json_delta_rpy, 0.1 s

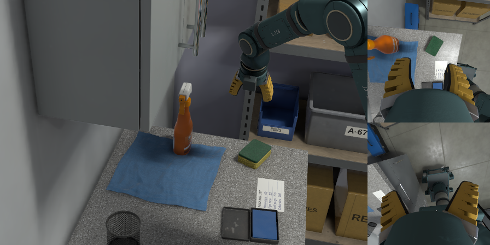R 459 75 248, 0 0 -100, 0 -100 0, 87. L 356 561 257, 29 2 -96, 4 -100 -1, 62. Camera -905 384 1058, 78 22 -59, 31 -95 5

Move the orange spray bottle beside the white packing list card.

{"right": {"position": {"x": 0.0, "y": 0.1, "z": 0.0}}, "left": {"position": {"x": -13.6, "y": 12.0, "z": -6.3}, "rotation": {"roll": 0.5, "pitch": -3.9, "yaw": 0.6}, "grip": 0.69}}
